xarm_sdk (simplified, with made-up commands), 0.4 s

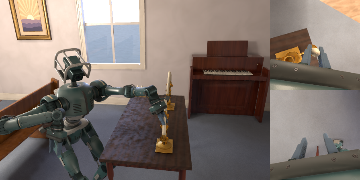R 367 -390 232, 5 -30 -95, -98 -19 1, 47. L 728 146 296, 50 0 -87, 0 -100 0, 19. Base. Camera 1345 -838 930, -61 71 -34, 76 64 -3
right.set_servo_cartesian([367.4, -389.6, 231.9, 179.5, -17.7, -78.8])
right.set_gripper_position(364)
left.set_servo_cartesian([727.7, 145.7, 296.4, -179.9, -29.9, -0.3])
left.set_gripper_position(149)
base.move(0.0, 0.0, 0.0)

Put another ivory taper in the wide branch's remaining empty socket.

left.set_servo_cartesian([727.7, 145.8, 286.7, -179.9, -29.9, -0.3])
left.set_gripper_position(4)
base.move(0.0, 0.1, 0.0)
